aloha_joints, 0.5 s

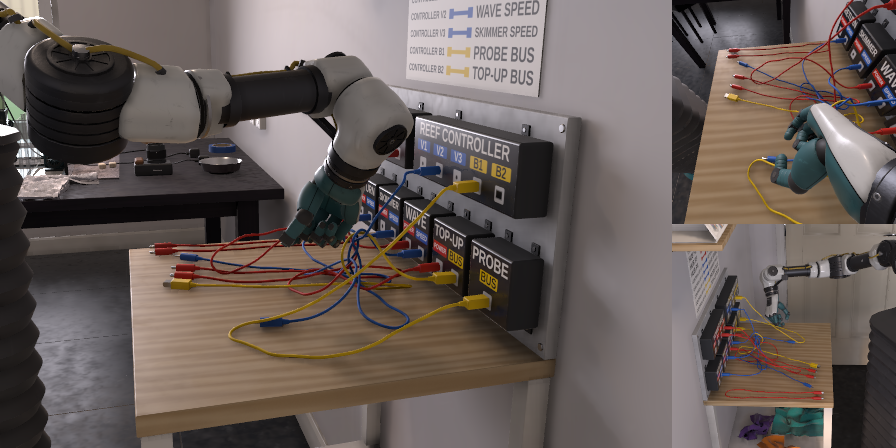R joints 10 62 80 97 -95 -29, 337 -470 108, -49 29 -82, 77 58 -25, 12, tips 17 28 107, 17 66 108, 6 44 74, -10 40 65, -22 39 60. Torso joints 406. Base. Camera -236 -1115 373, 69 67 -26, 70 -72 1
[0.170, 1.076, 1.396, 1.687, -1.651, -0.498, 0.13, 0.017, 0.028, 0.107, 0.017, 0.066, 0.108, 0.006, 0.044, 0.074, -0.010, 0.040, 0.065, -0.022, 0.039, 0.060, 0.406, 0.000, 0.000, 0.000]

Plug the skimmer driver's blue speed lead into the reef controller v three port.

[0.358, 0.909, 0.976, 1.604, -1.730, -1.053, 0.13, 0.017, 0.027, 0.106, 0.017, 0.066, 0.108, 0.006, 0.044, 0.074, -0.010, 0.041, 0.065, -0.021, 0.039, 0.060, 0.406, 0.000, 0.000, 0.000]
